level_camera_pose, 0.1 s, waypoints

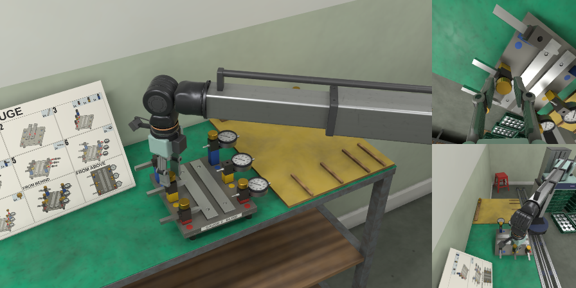R -134 801 942, 0 100 0, 51 0 86, 33. Base. Camera 926, -2 60 80, 100 3 0
R467700485500600500551500586033 B500500500

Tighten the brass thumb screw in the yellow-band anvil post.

R466700485500600500544500590000
